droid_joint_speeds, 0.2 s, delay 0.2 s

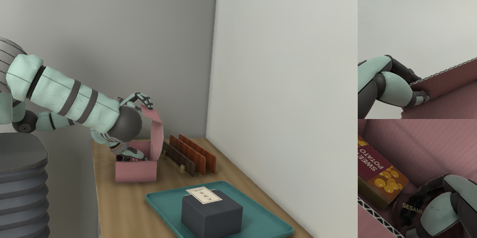R joints 62 26 -87 95 48 -95 144, 463 -21 867, 9 12 -99, 95 -29 6, 52, tips 13 6 105, 18 72 105, 4 71 105. L joints 22 15 -9 90 121 -38 -58, 550 78 1067, 48 -80 -37, -42 16 -89, 2, tips 13 -32 105, 18 -46 106, 5 -47 106. Torso joints 340. Base. Camera -22 -1098 1371, 50 83 -25, 86 -50 5

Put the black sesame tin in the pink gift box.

[0.07, 0.09, 0.13, 0.24, 0.21, -0.26, 0.04, 0.15, 0.000, -0.009, 0.000, 0.000, 0.009, 0.000, 0.000, 0.010, 0.000, -0.01, 0.01, 0.00, 0.02, 0.00, 0.00, 0.01, 0.71, 0.000, 0.021, 0.000, -0.005, -0.031, -0.006, -0.005, -0.035, -0.001, 0.000, 0.000, 0.000, 0.00]
